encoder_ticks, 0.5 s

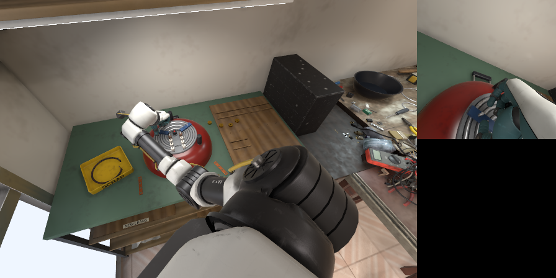R joints 29 4 74 -27 -81 55, 562 -345 125, 0 0 -100, 55 -84 1, 14, tips 17 26 107, 17 68 108, 6 43 73, -10 40 65, -21 38 58. Torso joints 455. Base. Head -51 51. Camera 40 -63 732, 40 -49 -78, -78 -63 0
2378,2089,2886,1736,1128,2671,14,17,26,107,17,68,108,6,43,73,-10,40,65,-21,38,58,455,0,0,2048,1468,2627

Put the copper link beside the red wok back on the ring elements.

2345,2132,3050,1904,1112,2405,14,17,26,107,17,68,108,6,44,74,-10,40,66,-21,39,59,455,0,0,2048,1468,2627
